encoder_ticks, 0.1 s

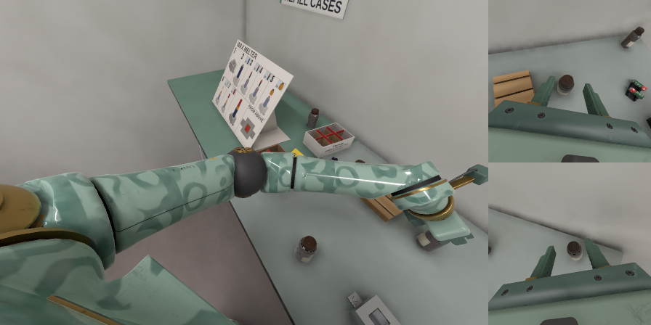R joints 58 103 -77 99 -78 17 -19, 449 -599 975, 75 0 -66, 1 -100 1, 56. L joints 72 -8 -76 70 -149 58 1, 531 -234 964, 38 -65 -66, -87 -50 -1, 55. Torso joints 327. Base. Camera 138 42 1364, 59 36 -73, 52 -85 0
2708,3221,1171,3176,1160,2247,1829,56,2866,1955,1185,2843,358,2704,2063,55,327,0,0,2048

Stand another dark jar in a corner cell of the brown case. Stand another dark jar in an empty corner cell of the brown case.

2702,3183,1155,3141,1167,2218,1832,46,2872,1922,1168,2761,408,2649,2040,46,327,0,0,2048
